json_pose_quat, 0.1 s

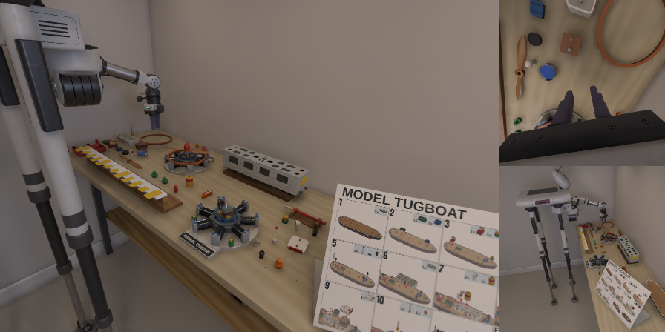R 660 291 130, 0 -1 -100, 87 50 -1, 31. Base. Camera -41 -804 501, 75 52 -41, 60 -80 8
{"arm": {"position": [0.660, 0.291, 0.130], "rotation": [0.002, 0.501, 0.866, -0.006], "gripper": 0.031}, "base": [0.000, 0.000, 0.000]}

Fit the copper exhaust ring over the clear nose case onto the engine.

{"arm": {"position": [0.680, 0.347, 0.119], "rotation": [0.004, 0.422, 0.907, -0.002]}}
